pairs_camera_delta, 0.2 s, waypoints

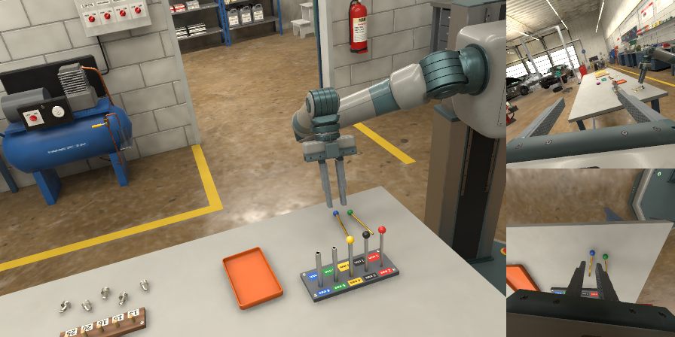R 217 86 1016, 17 97 15, 99 -17 1, 25. L 818 -72 641, -94 32 -13, -23 -31 92, 128. Camera 664, -15 -86 -50

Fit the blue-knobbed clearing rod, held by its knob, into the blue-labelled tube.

R: position x=+1 y=+5 z=+11 rotation rx=+0.0 ry=-0.4 rz=-0.3 | L: position x=+0 y=+0 z=+0
